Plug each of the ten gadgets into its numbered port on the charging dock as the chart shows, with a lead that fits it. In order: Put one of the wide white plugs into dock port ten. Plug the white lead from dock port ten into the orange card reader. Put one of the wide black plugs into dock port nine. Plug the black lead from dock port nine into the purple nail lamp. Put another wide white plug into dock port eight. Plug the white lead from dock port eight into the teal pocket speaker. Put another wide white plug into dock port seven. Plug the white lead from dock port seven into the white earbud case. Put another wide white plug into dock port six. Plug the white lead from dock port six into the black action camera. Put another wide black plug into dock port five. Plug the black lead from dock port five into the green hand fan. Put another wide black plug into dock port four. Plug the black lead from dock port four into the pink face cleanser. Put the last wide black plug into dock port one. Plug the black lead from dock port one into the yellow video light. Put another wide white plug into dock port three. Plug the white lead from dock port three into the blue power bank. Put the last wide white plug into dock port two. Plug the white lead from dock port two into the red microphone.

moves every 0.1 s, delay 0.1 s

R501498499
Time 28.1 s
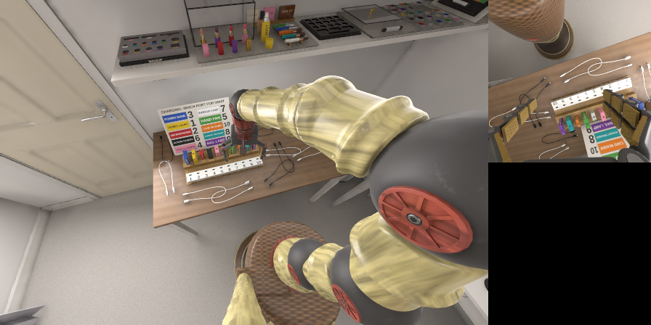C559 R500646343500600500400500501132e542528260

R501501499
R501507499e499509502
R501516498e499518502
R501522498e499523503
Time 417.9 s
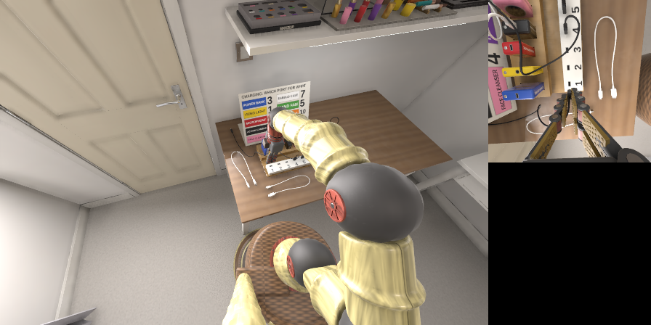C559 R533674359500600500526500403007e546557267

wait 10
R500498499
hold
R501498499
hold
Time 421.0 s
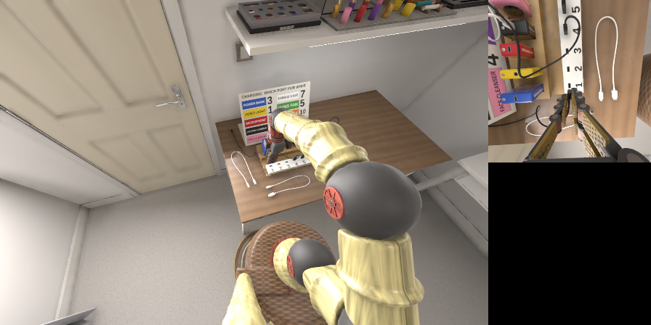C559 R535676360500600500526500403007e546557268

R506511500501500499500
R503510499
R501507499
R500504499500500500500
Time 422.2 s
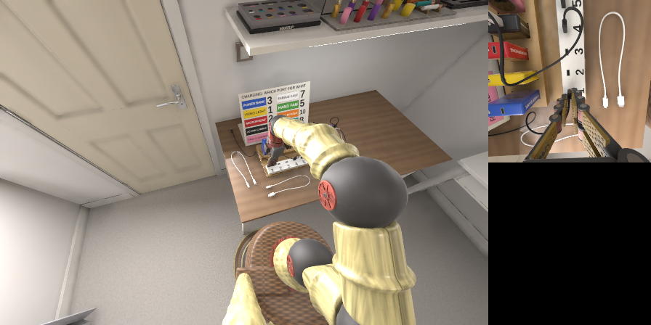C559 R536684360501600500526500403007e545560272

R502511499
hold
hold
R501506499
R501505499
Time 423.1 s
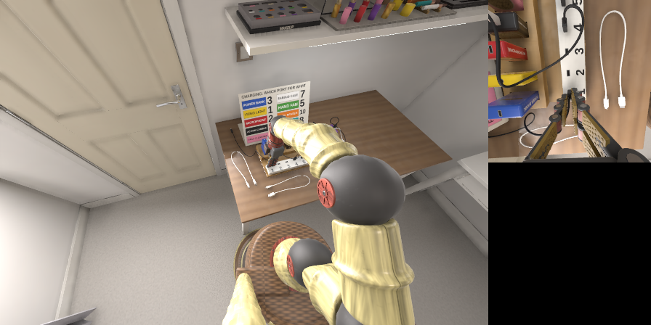C559 R536685360501600500526500403007e545560272

hold
hold
R501498499
R501499499500500500519
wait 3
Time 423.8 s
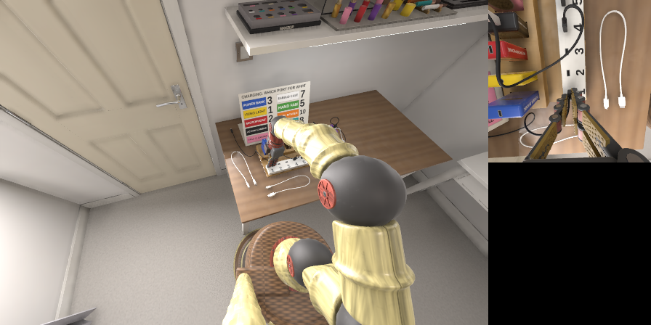C559 R536685360501600500526500403007e546560272

hold
hold
hold
hold
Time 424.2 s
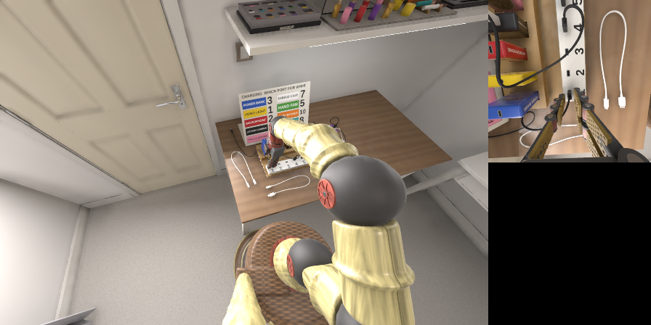C559 R536685360501600500526500403023e545560272

R502498499
R507497501
R513495503
R520491504
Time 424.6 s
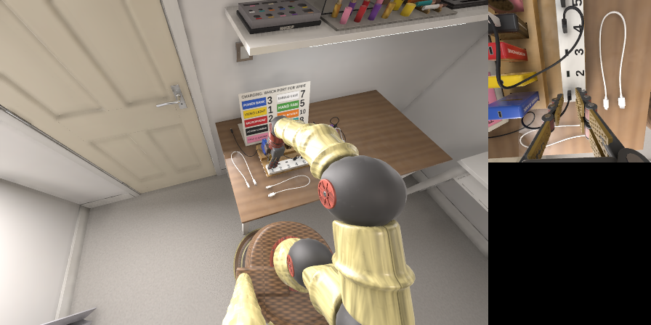C559 R537685360501600500526500403026e546560272

R523487505
R520486504
R514488503
R507492501
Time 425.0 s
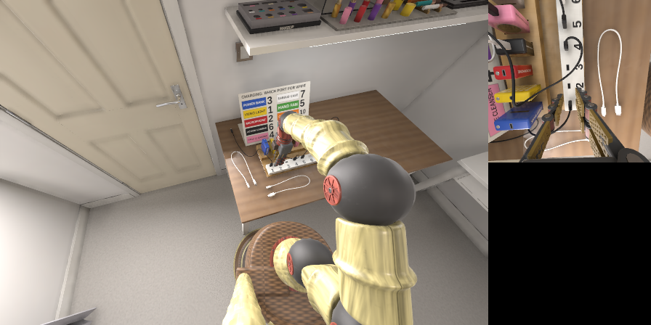C559 R545681362500600500526500403026e547558272

hold
hold
hold
R502493499
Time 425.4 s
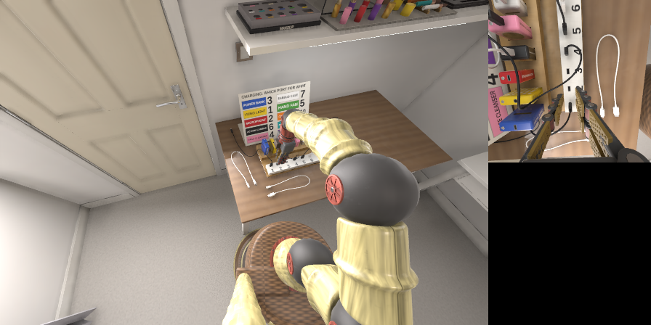C559 R547679363501600500526500403026e548558272

R502485499
R502472499500499500500
R500463497500497500500e500492488
R491459495500492500500e499491484
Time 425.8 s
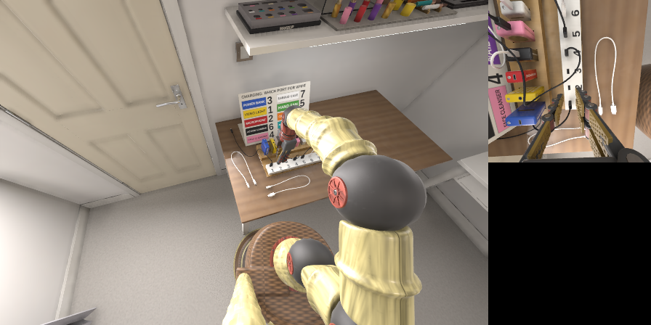C559 R547673362501600500526500403027e548556269

R481462492500487500500e497493485
R468471493500482500500
R459482495499478500500
R452491501499478501500
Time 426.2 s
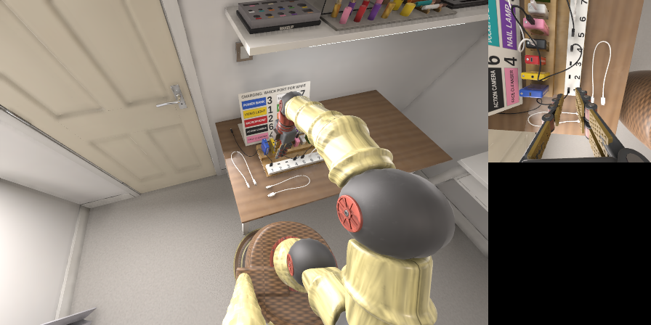C559 R539658360501600501543501410026e547552262

R450496507499479501500
R449499513499480501500
R450501517499481501500
R451502523500482501500
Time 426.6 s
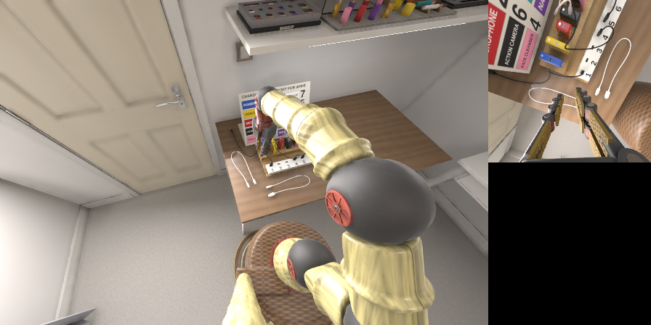C559 R518656363501600500568499427026e543552267

R453503527500483502500
R456503532500483502500
R459504535501483501500
R461504538501483501500
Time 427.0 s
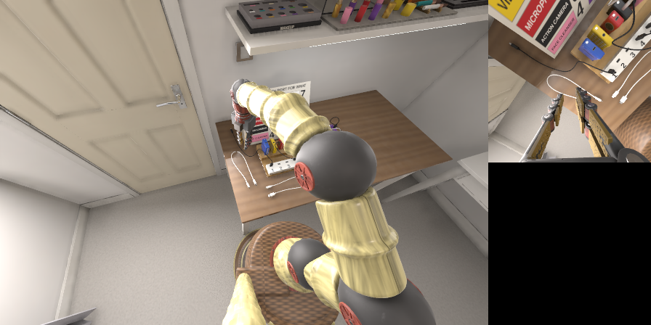C559 R498657374501600499585499447027e534555282

R464504541501483502500
R469505545501483502500
R474506547501482501500
R479506548501481501500
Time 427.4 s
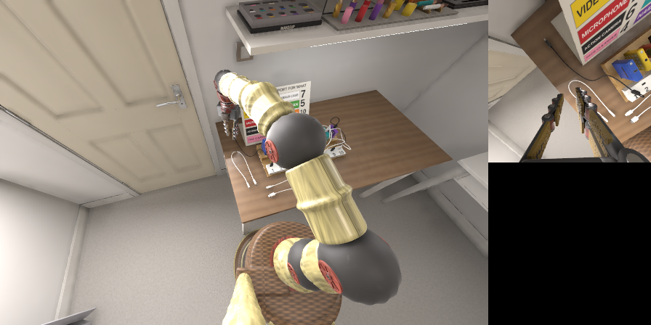C559 R483659391501600499595499470026e525563299

R484507549501479501500
R492510549501479501500
R498514546501479501500
R502520539501482501500
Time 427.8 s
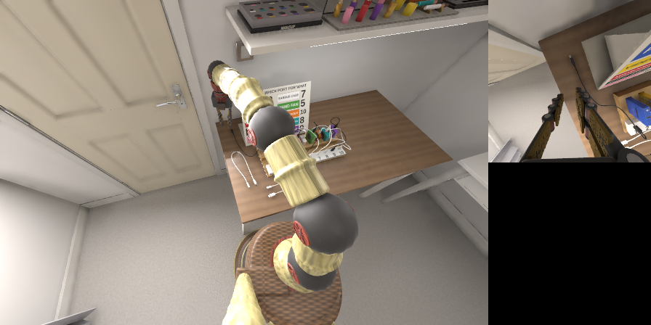C559 R476663411501600499600499499026e517575317

R505524529501487501500
R505525517502493501500
R504522509502497501500
R503516503
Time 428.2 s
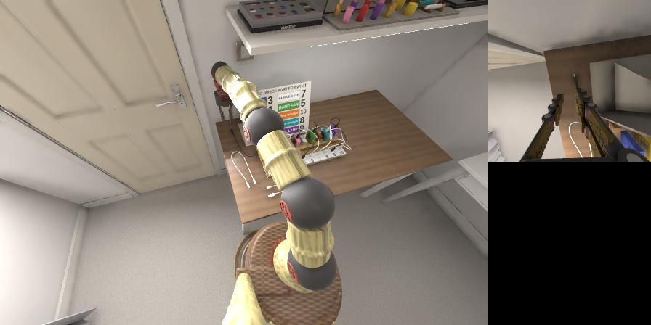C560 R476672424500600499598500519026e515586327

R503509501
R502503500
hold
hold
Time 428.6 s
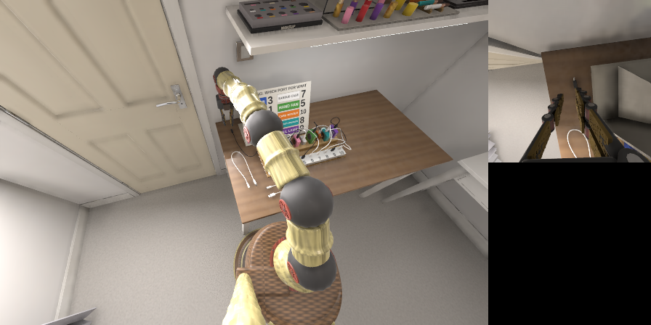C559 R477677425500600500598500519026e515589328

hold
R503501498500500498500
R506505498501501497500
R508513498501501495500
R510519498501501493500
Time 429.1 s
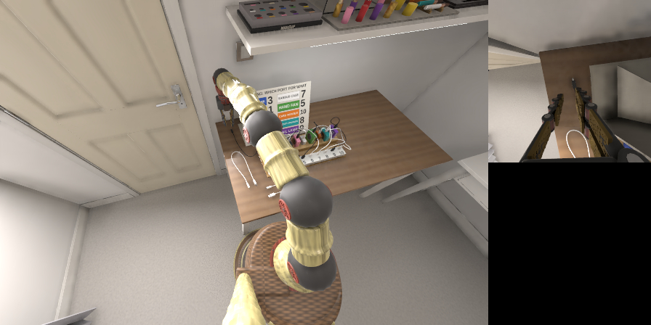C559 R478679425502600501598498519026e515589328

R509526499501501493500
R506527499502501495500
R504524498
R503519498
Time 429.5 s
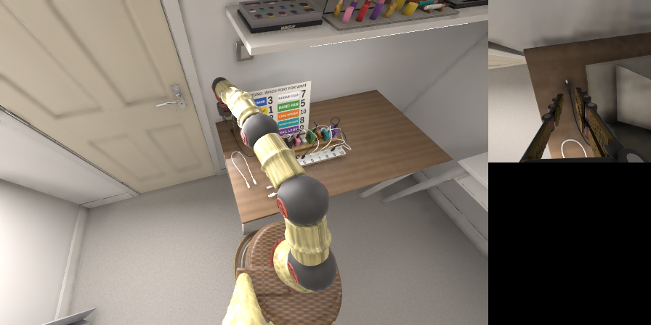C560 R481689425511599502598489517026e513594329

R502513499
R501508499
R500504499500500500500
R501502498
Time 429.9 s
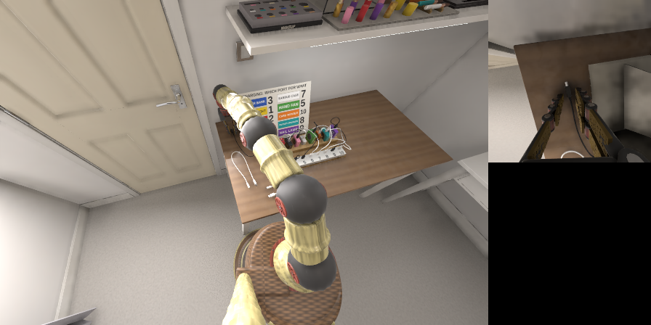C560 R482697425512599502598488517026e513596330

R501501498
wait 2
R501499498
R501498499500500500473
hold
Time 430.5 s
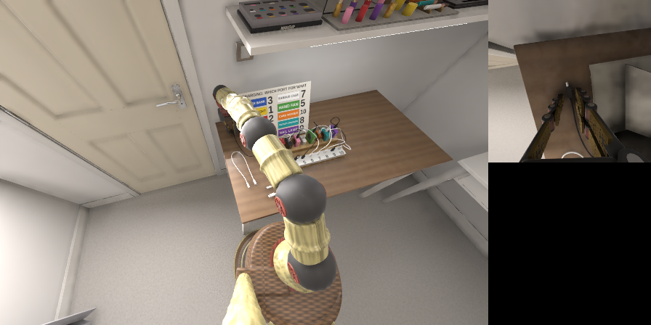C559 R481697426512599502598488517026e512597331

hold
hold
R501498498
hold
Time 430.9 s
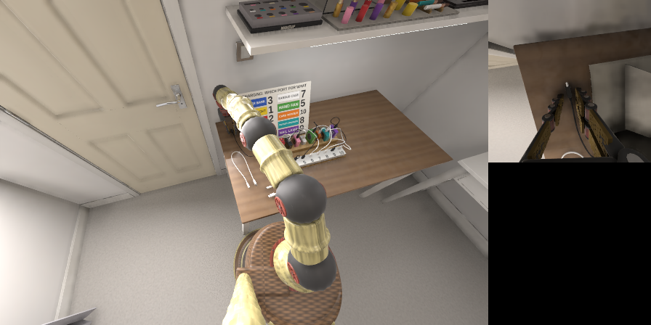C559 R481697426512599502598488517025e513597331

hold
hold
hold
hold
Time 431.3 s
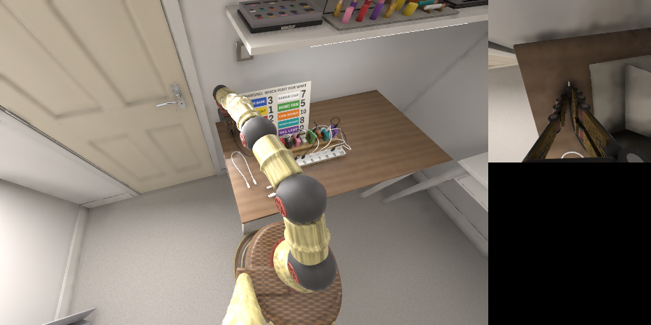C559 R481697425512599502598488517010e513597330

hold
hold
R501497498
R499495495
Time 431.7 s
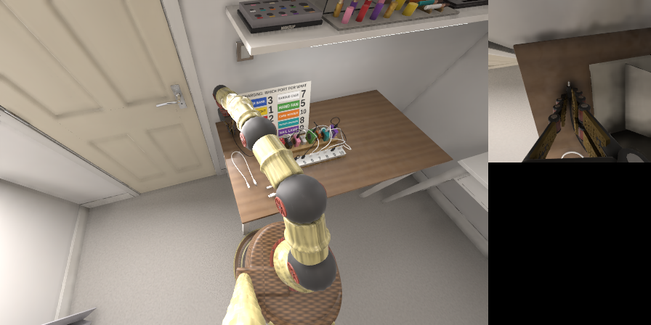C559 R481697425512599502598488517009e513597330

R497493490
R495491488
R496490488
R497491491
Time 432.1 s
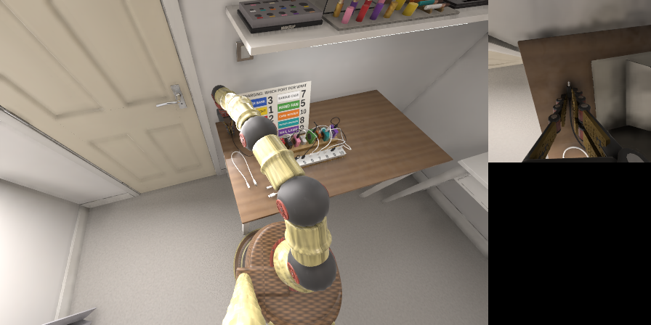C559 R480695422512599503598488517009e512594328

R498490494499501500500
R496488489498503500500
R493483481498505500500
R490478470497510500500
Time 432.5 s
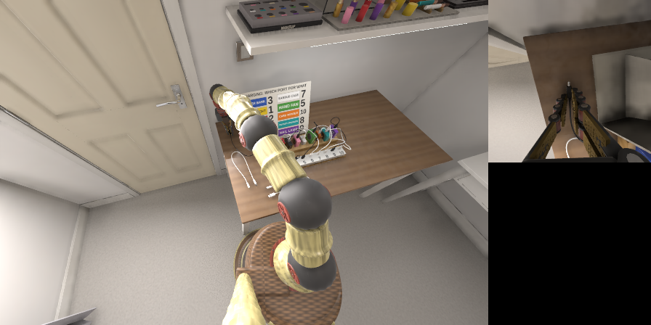C560 R478692419512599501598488515009e512591326

R490477460495514501500
R494479453493517502500
R498480450492518502500
R504481449492518502500
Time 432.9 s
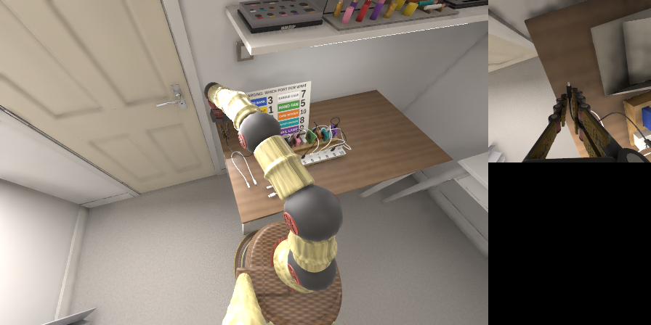C559 R474683404510599494599490498009e512581318

R510481449492518503500
R516482449492519504500
R521482451492519504500
R525482454491519505500
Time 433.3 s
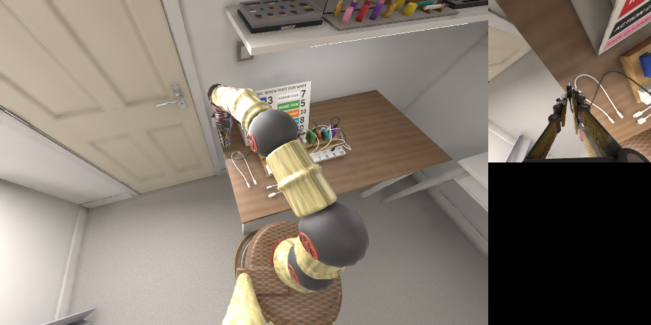C559 R477676383502598482596493472009e519569307

R529483457491519505500
R533484461491520506500
R536485464492520507500
R538486468492521508500
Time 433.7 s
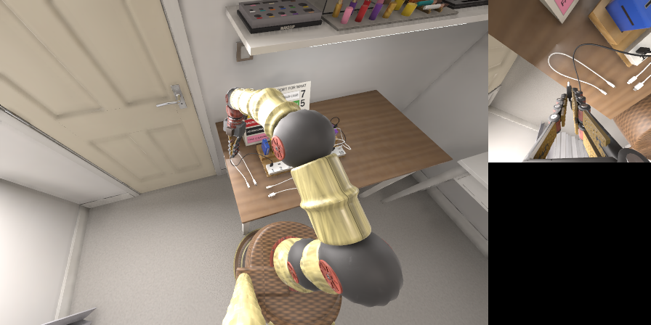C559 R488670365488595473585496447009e530558295

R539488472492521508500
R540490478492522509500
R540493482492523510500
R539499487493523511500
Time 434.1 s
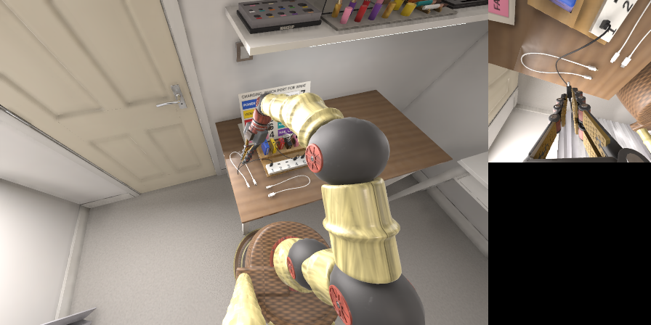C559 R503665354466589471565499424009e542553284

R537506491494523511500
R533517496495520510500
R529527499497515508500
R521534501498510504500
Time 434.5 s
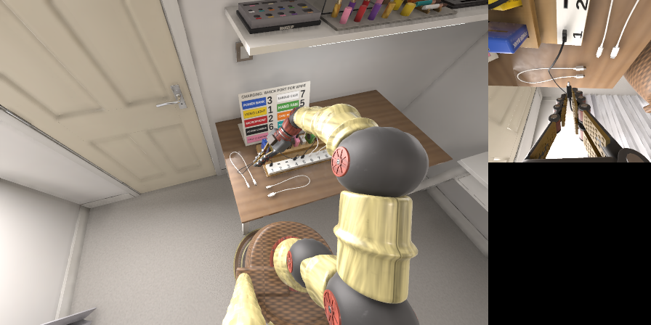C559 R519668351444579478536500407009e551553281

R514534501499505501500
R508530500
R505524500
R503516499
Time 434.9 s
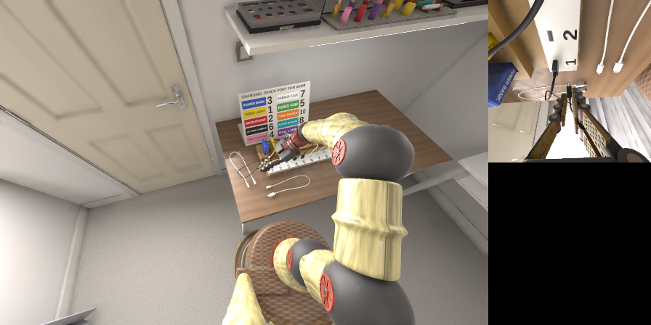C559 R525683351438576481528499404009e555559287

R502509499501501500500
R502503499
hold
Re496520483
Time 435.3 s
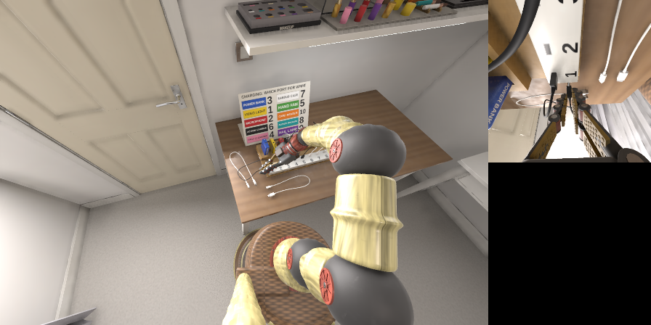C559 R526688351438576482527500404009e556562290

hold
R500498500500500500509
R502498500
R504499500
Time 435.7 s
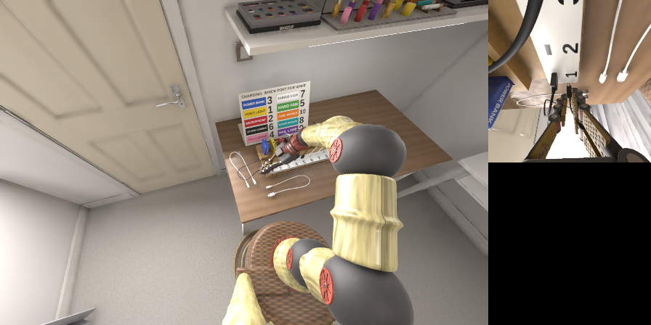C559 R526688352438577482527500404009e556562290

R506499501
R507499502501500499500
R506498501502499494500
R503497500503499489500
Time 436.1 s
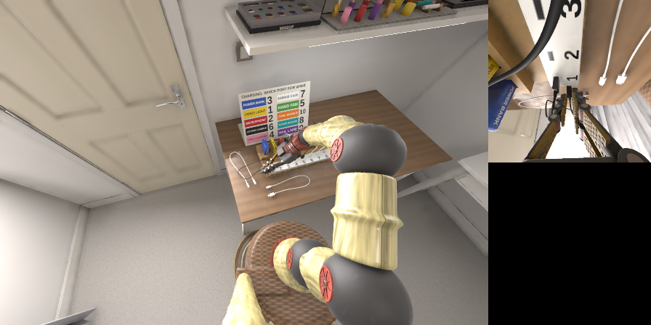C559 R529688352439577483527500404010e557562290

R501496499505500485500
R500496499505500483500
R500496499505500482500
R501497500505500482500
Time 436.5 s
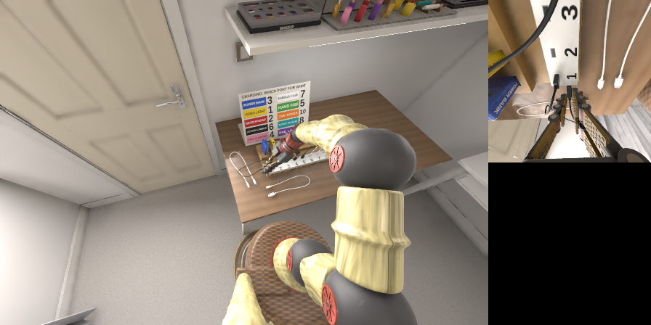C559 R529687352458590488527500404011e552557283

R501497500505500482500
R500496499506500482500
R500497499506499482500
R500497499505499482500
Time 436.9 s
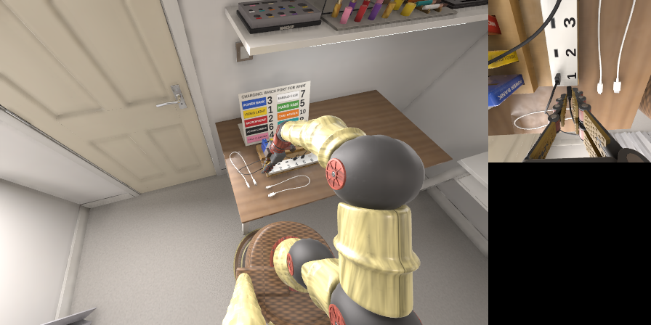C559 R528687352483598495527500404011e547552276

R500497499505500482500
R500497499505500482500
R501498499505500482500
R501498499505500482500
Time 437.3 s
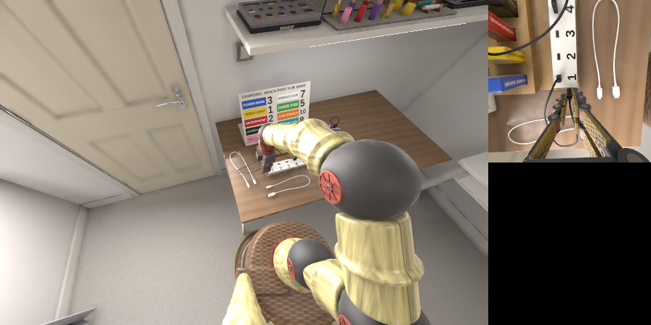C559 R528686352509600502528500404011e543551272

R501499499505500486500
R501498500504500490500
R501498500502500495500
hold
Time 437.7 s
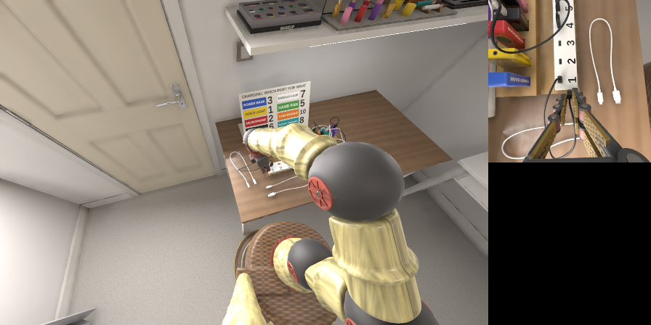C559 R528686353527596508528500404011e539552272

hold
R502499498500500500490
hold
hold
hold
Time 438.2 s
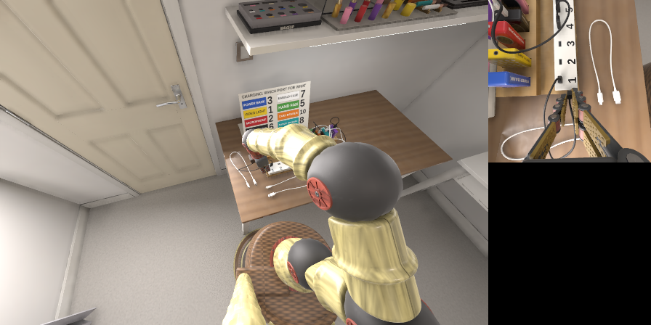C559 R528686352528596508528500404010e538552272

hold
hold
hold
hold
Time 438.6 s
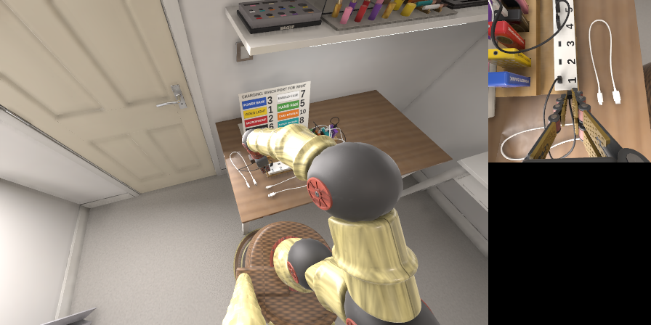C559 R528686352528596508528500404010e538552272

R500498499
R498497499
R495495498
R494491497
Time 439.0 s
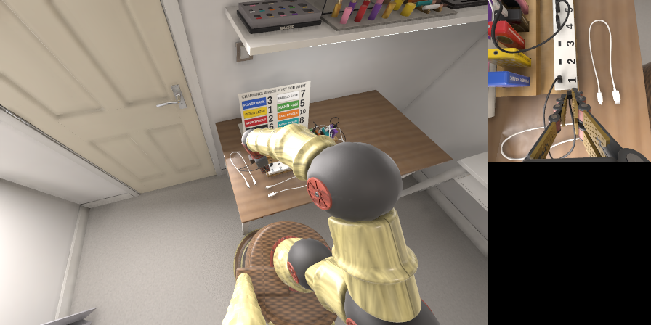C559 R528686352528596508528500404009e538552272

R493488497
R495488498
R498490498
R500494499
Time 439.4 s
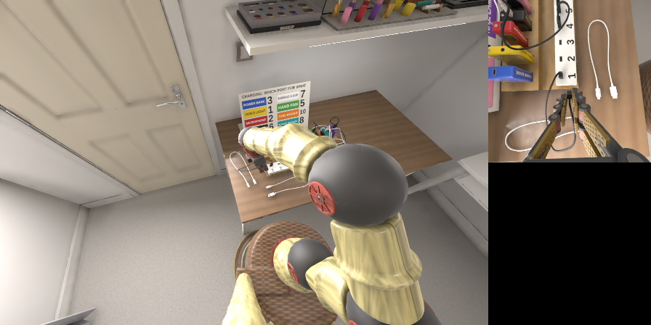C559 R525682351528596508528500404009e538551271

hold
hold
hold
R501492500500501500500
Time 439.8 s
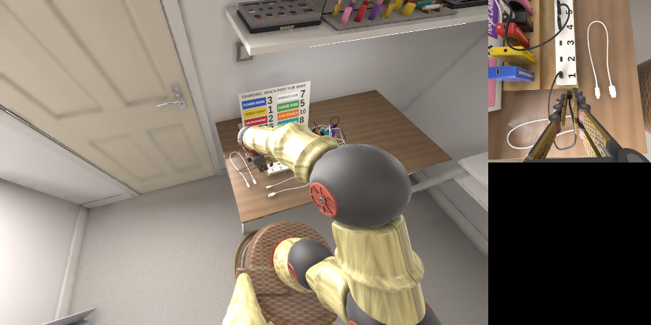C559 R524681351528596508528500404009e538550270

R502483501500503501500
R503469504500508502500
R504458506499513504500
R505453510499518507500e507491497
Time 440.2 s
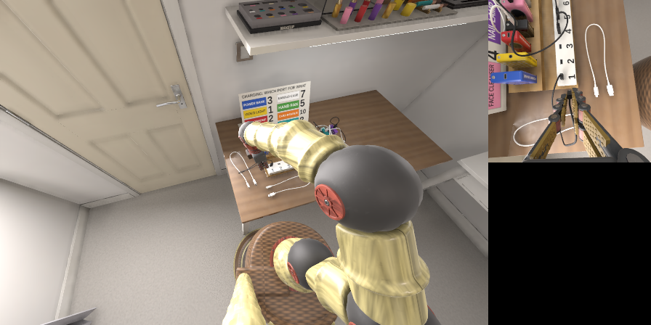C559 R525675352527596507522500403009e539548268

R507455514499522509500e507493501
R509461517500525510500e506496505
R510466521501526510500
R512475523502528510500
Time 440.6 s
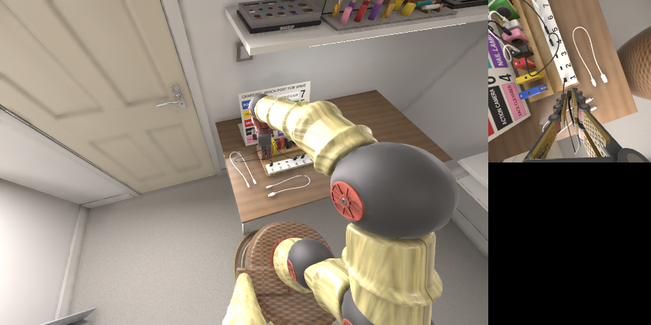C559 R527656358515599499492501400009e543545267

R513482525503530510500
R513492526504531508500
R514498528505532506500
R514505528505532504500
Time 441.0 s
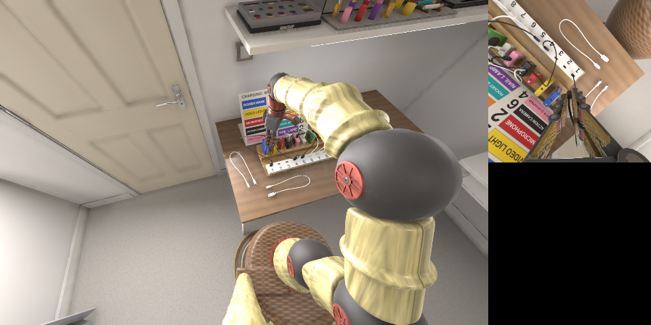C559 R532649369501600499451500413009e545544271

R514509527505532504500
R512513525505531503500
R511513523505529503500
R509513520505524502500
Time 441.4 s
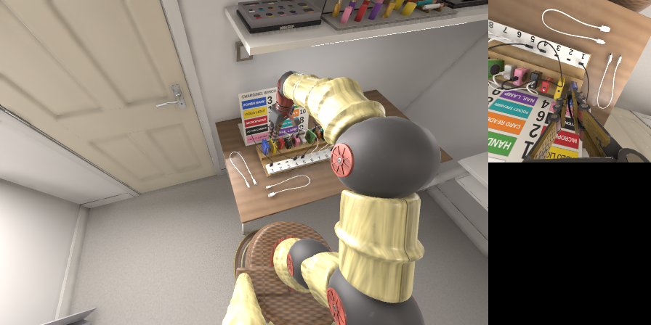C559 R537653381496600506417500445009e546546278

R507511516504519501500
R504510511503513500500
R502507507502508500500
R501504503
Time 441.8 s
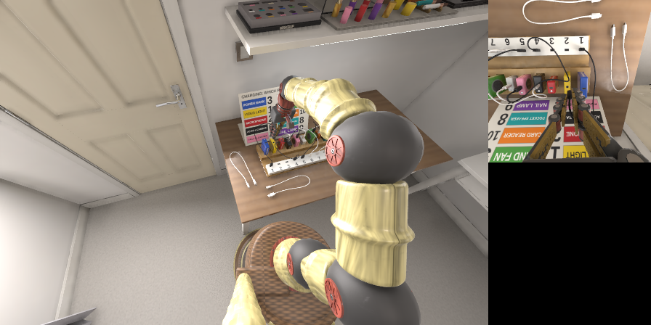C559 R540658388496599512404500472009e547549283

R501501501
hold
hold
hold
